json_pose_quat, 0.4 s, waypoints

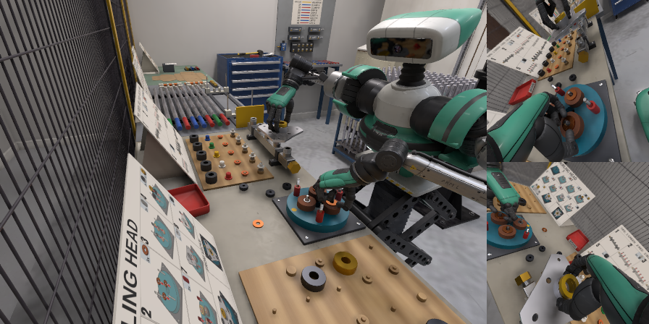R 406 -167 155, 0 1 -100, 90 44 0, 39, tips 15 20 124, 23 73 125, 6 74 125, -10 43 55, -22 42 51. L 399 146 47, 0 0 -100, -50 87 0, 14, tips 17 -27 106, 17 -67 107, 6 -44 69, -10 -40 62, -21 -40 56. Base. Camera 805 591 480, -29 -83 -48, -95 32 1
{"right": {"position": [0.406, -0.167, 0.155], "rotation": [0.001, -0.528, -0.849, -0.003], "gripper": 0.039, "thumb": [0.015, 0.020, 0.124], "index": [0.023, 0.073, 0.125], "middle": [0.006, 0.074, 0.125], "ring": [-0.010, 0.043, 0.055], "little": [-0.022, 0.042, 0.051]}, "left": {"position": [0.399, 0.146, 0.047], "rotation": [0.002, 0.258, -0.966, 0.000], "gripper": 0.014, "thumb": [0.017, -0.027, 0.106], "index": [0.017, -0.067, 0.107], "middle": [0.006, -0.044, 0.069], "ring": [-0.010, -0.040, 0.062], "little": [-0.021, -0.040, 0.056]}, "base": [0.000, 0.000, 0.000]}

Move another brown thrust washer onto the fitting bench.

{"right": {"position": [0.406, -0.167, 0.157], "gripper": 0.024, "thumb": [0.018, 0.054, 0.113], "index": [0.022, 0.055, 0.120], "middle": [0.005, 0.056, 0.119], "ring": [-0.010, 0.044, 0.055]}, "left": {"position": [0.400, 0.146, 0.050], "gripper": 0.000, "thumb": [0.018, -0.031, 0.105], "index": [0.018, -0.063, 0.106], "middle": [0.006, -0.044, 0.066], "ring": [-0.010, -0.041, 0.058], "little": [-0.021, -0.041, 0.052]}}
